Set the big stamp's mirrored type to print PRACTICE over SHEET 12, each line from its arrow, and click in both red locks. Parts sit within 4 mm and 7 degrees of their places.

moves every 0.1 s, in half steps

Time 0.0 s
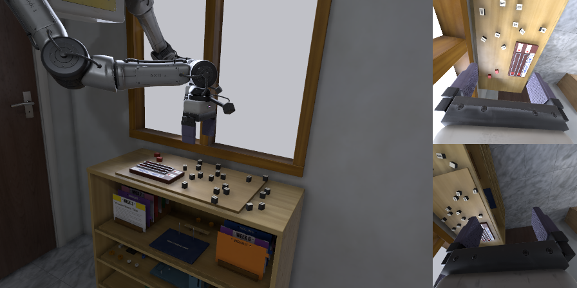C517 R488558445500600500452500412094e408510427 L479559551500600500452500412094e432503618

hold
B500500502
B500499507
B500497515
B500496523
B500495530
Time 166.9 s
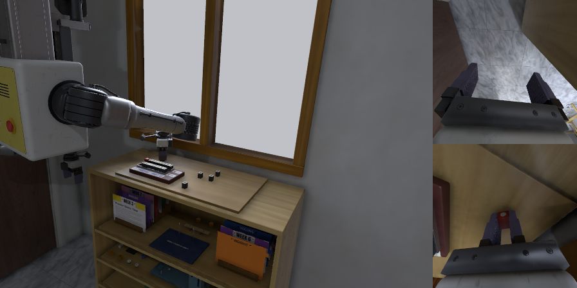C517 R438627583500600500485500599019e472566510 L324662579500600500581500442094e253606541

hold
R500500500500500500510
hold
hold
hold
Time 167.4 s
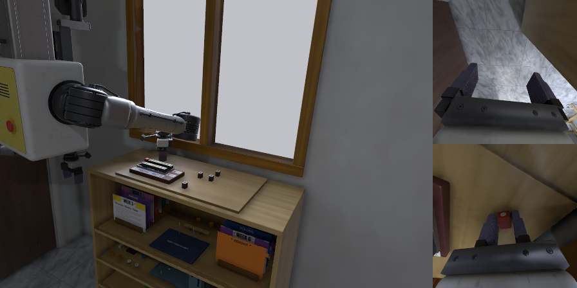C517 R438627583500600500485500599029e472566510 L325662579500600500581500442094e253606541

hold
hold
R500490500500500497500
R500472500500500494500
R500462500503500486500
R500468500505500469500
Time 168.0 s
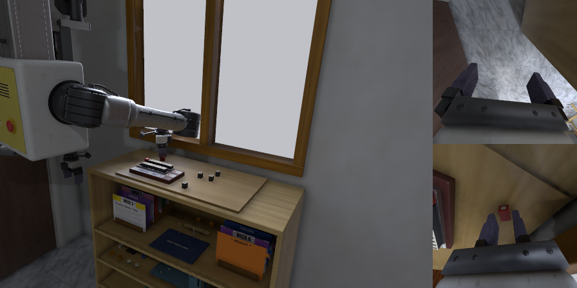C517 R438622583508600502485500599029e473563511 L325662579500600500581500442094e253606541

R499480501506500456500e482464527
R496490501507500449500e471466536
R497494500507502443500
R497494500509502442500
R497494500509500442500
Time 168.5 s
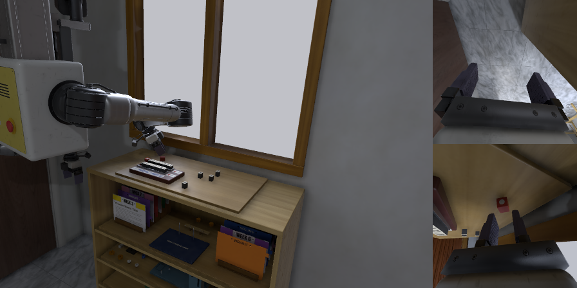C517 R437619583554584508486500599029e465556519 L325662579500600500581500442094e253606541

R497494500507500443500
R499494501507500446500
R499494501508500452500
R500498500506500465500
R499502499502500483500
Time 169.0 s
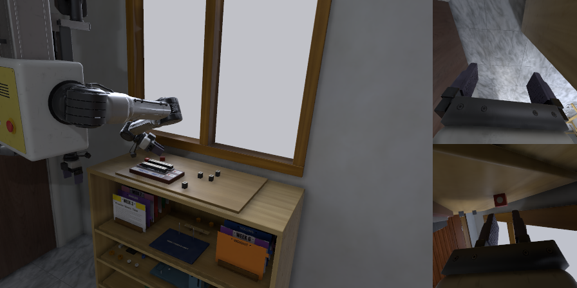C517 R437618583583555513485499599029e453556527 L324662579500600500581500442094e253606541

R501504499
hold
hold
hold
R500512500
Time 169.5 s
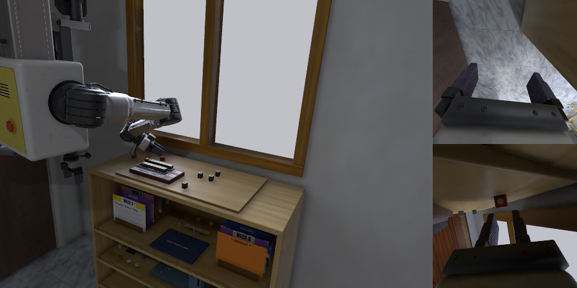C517 R437619583583555512485500599029e452556528 L324662579500600500581500442094e253606541

R500524500
R500528500499498499500
R500526497
R501518499500498500500
R501510501501500501471
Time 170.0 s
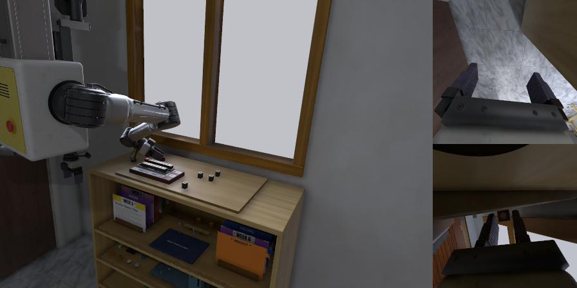C517 R437625583583554513484500599029e451560527 L324662579500600500581500442094e253606541

hold
R500500500500500500500
R499500499
hold
hold
R500498500
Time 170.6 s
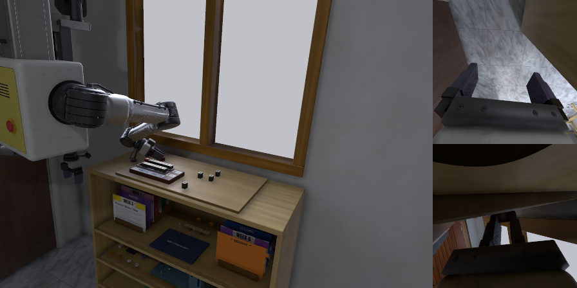C517 R437625583583554513484500599019e451560527 L325662579500600500581500442094e253606541

R499486499499500507500
R497474497497502514500
R497476494496506527500
R494488492494508541500
R493498487494508550500e549492472
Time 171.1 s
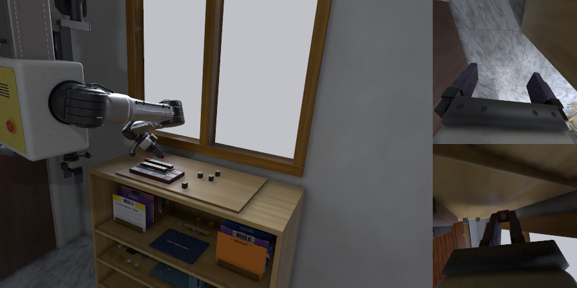C517 R436621581571569509488500599019e457557524 L324662579500600500581500442094e253606541

R493502487494508552500e547502468
R491502489495510554500e547512462
R491502489497510555500e546518461
R490504487497510555500e546520458
R491502486498510554500
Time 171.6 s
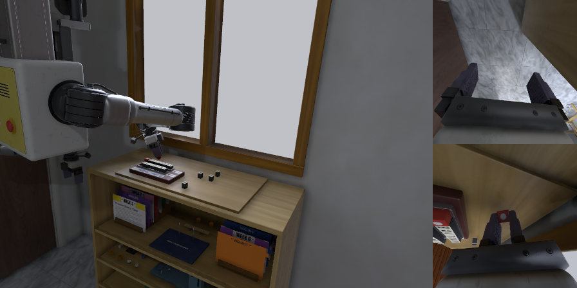C517 R434622578530595501496500600019e469560515 L325662579500600500581500442094e253606541

R490502487500510555500
R491504489500510555500
R491504489501510554500
R491502489503510555500
R490502487503508555500
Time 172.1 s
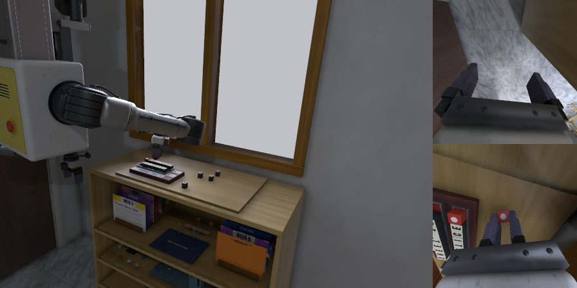C517 R432622575486599501505500600019e478569503 L325662579500600500581500442094e253606541

R491504486504508554500
R491508489504508545500
R494512492504508537500
R496516496503504523500
R499520499502502510500
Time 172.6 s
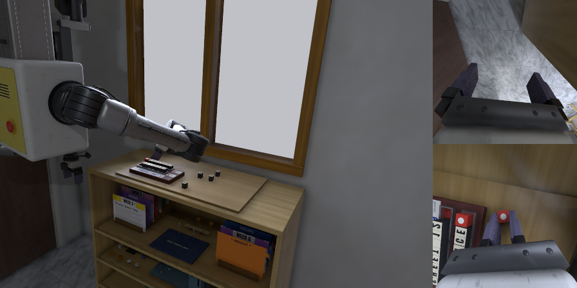C517 R430624573447585507512500599019e480580492 L324662579500600500581500442094e253606541

R499514499500500503500
hold
hold
hold
R500500500500500500510
hold
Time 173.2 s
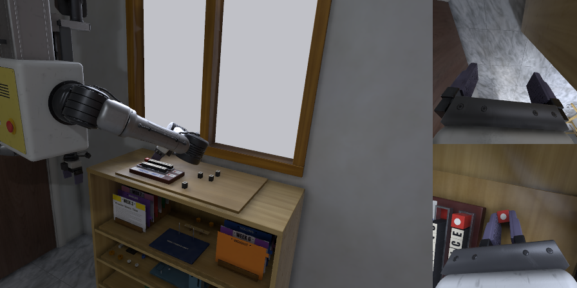C517 R430626572446584507512500599019e480581492 L325662579500600500581500442094e253606541

hold
hold
hold
hold
R500490500
R500470500
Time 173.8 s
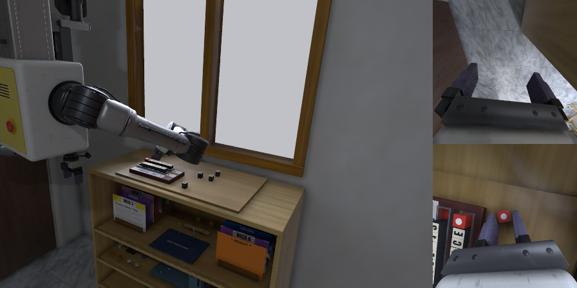C517 R429625572446584507512500599029e480581492 L324662579500600500581500442094e253606541

R499458501500500494500e510470507
R496462501498500484500
R493476502497500475500
R487494502495500462500
R484504502493500455500
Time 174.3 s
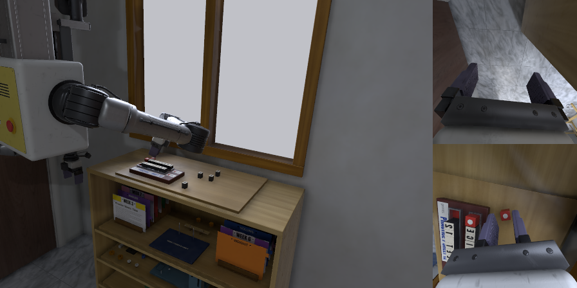C517 R428619573466594504512500599029e481572497 L325662579500600500581500442094e253606541

R483510503493500452500
R486510503495500453500
R487508502496500458500
R492506500497500469500
R494506500
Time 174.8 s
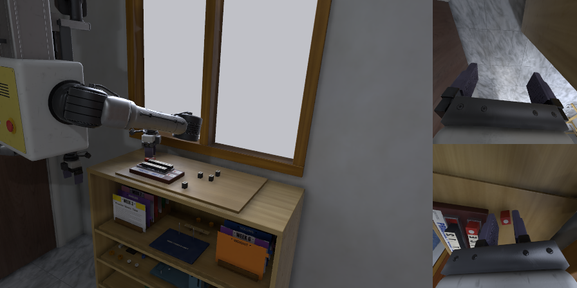C517 R424621573500600500512500599029e474566508 L324662579500600500581500442094e253606541

R500506500
hold
hold
hold
R501516499
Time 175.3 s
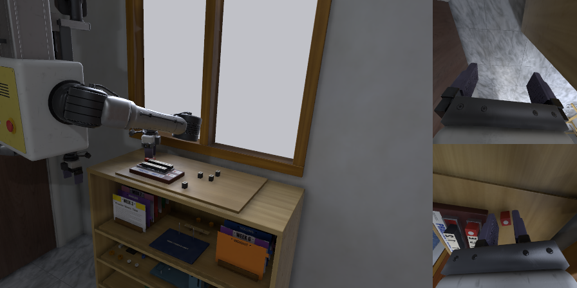C517 R424622573500600500512500599029e474566509 L324662579500600500581500442094e253606541

R503528497500498500500
R503526497
R500512500500500500471
hold
hold
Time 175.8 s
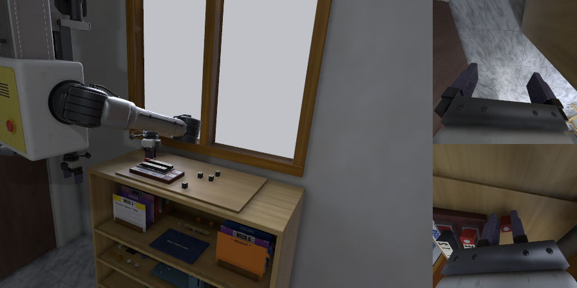C517 R425626573500600500512500599020e473568508 L324662579500600500581500442094e253606541

hold
R501500499
hold
R500496500
R500478500
R499458499
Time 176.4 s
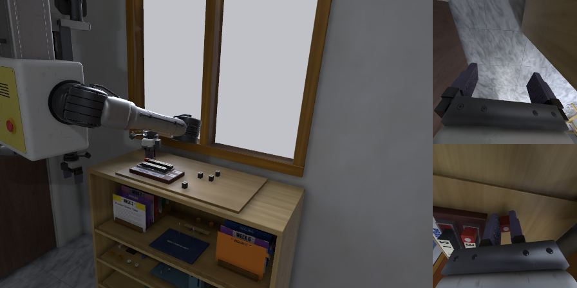C517 R425624573500600500512500599019e474568508 L324662579500600500581500442094e253606541

R497446492500504500500e514466500
R492442476500510500500
R483450448500522500500
R473464421499534501500
R467480407499540501500
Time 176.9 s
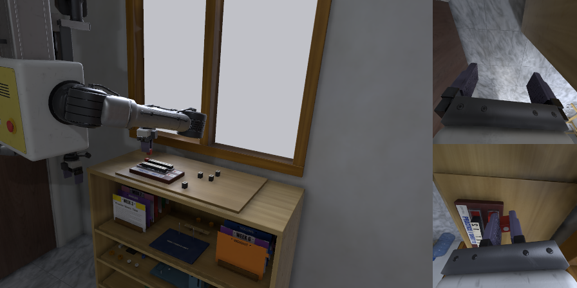C517 R421611563500600501526499596019e479562505 L325662579500600500581500442094e253606541

R467490410499540501500
R478508437499528499500
R488526466499516499500
R496536487
R499536496
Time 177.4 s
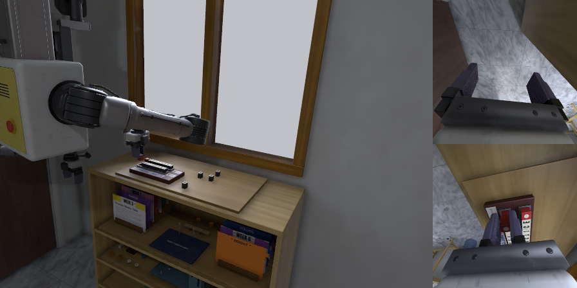C517 R416614549500600500547500589019e481567499 L324662579500600500581500442094e253606541

R500526500
R500514500
hold
hold
R500500500
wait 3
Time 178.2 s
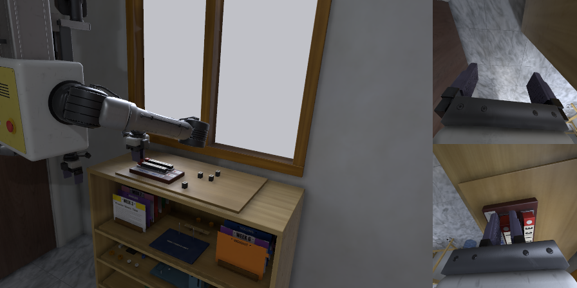C517 R416618549500600500546500589019e481569499 L325662579500600500581500442094e253606541

R504502499
R506506497
R503510497
R500510500
R499510501
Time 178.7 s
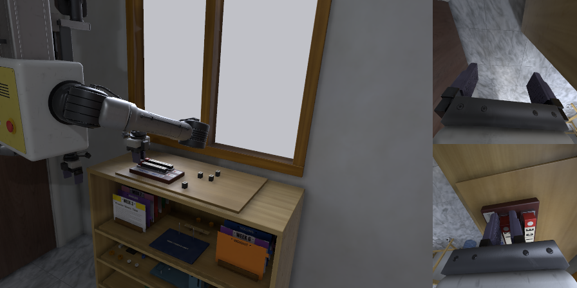C517 R417620548500600500546500589019e481569498 L324662579500600500581500442094e253606541

hold
R500504500
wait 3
R500504500
R500508500
R500512500
R500518500
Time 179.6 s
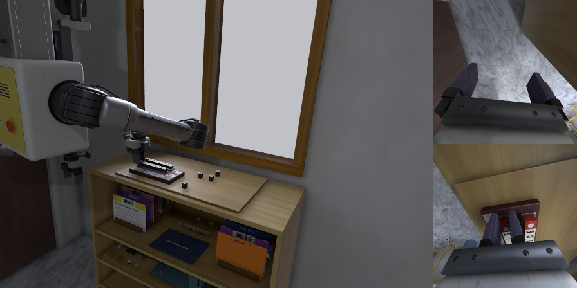C517 R417621548500600500547500589019e481570498 L325662579500600500581500442094e253606541

R500522500
R500524500
R500524500
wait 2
R500516500
R500508500
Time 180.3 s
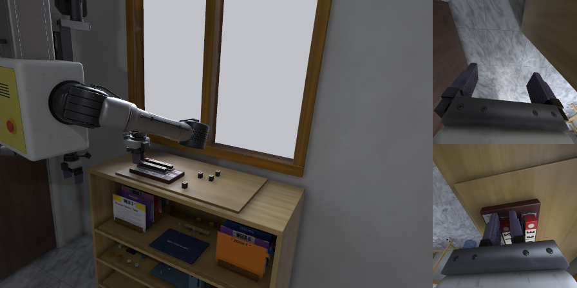C517 R417621548500600500546500589019e481570498 L325662579500600500581500442094e253606541

R500502500
R499498501
R499496501
hold
hold
R500500500
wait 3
R500500500500500500510
hold
hold
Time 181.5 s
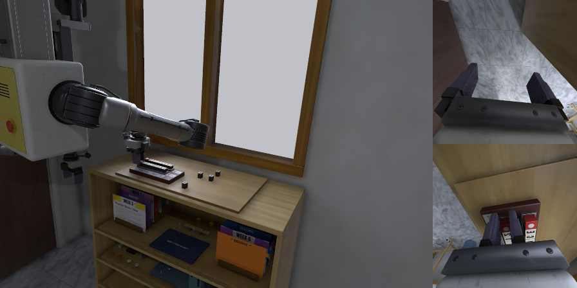C517 R417621548500600500546500589021e481570498 L325662579500600500581500442094e253606541

hold
hold
hold
R500490500500500500540
R499466501500500500540
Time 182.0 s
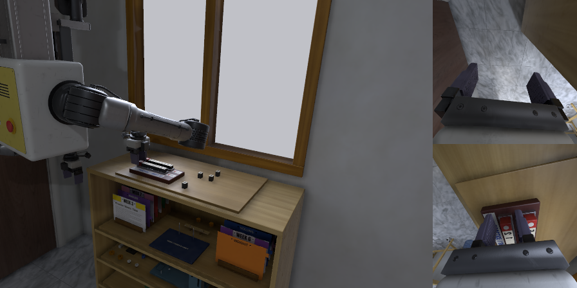C517 R417619548500600500546500589042e481570498 L324662579500600500581500442094e253606541

R496442496500500500540
R490428482500500500540
R481426459500500500539
R465428433
R454434415
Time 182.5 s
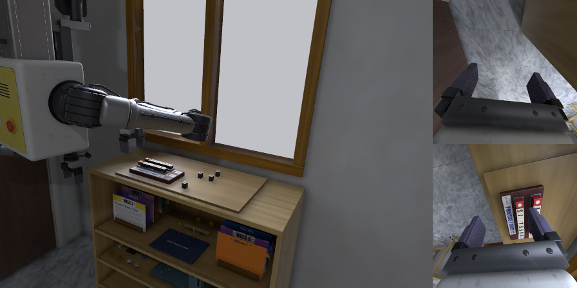C517 R411601538500600501546499589087e483562499 L325662579500600500581500442094e253606541

R453440413
R465454430
R481476462
hold
hold
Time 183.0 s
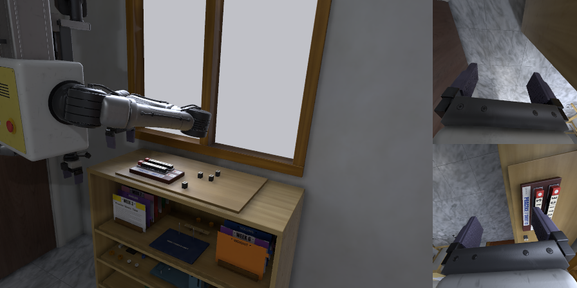C517 R405593526500600500546500589094e482559502 L325662579500600500581500442094e253606541

hold
R500500500
hold
hold
hold
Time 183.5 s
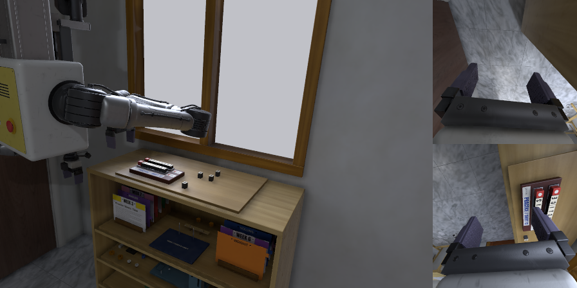C517 R405593526500600500546500589094e482559502 L325662579500600500581500442094e253606541

hold
hold
hold
hold
hold
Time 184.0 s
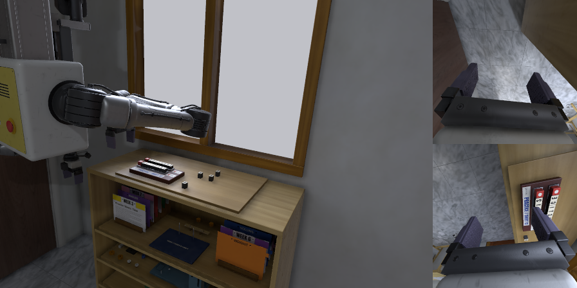C517 R405593526500600500546500589094e482559502 L325662579500600500581500442094e253606541

done
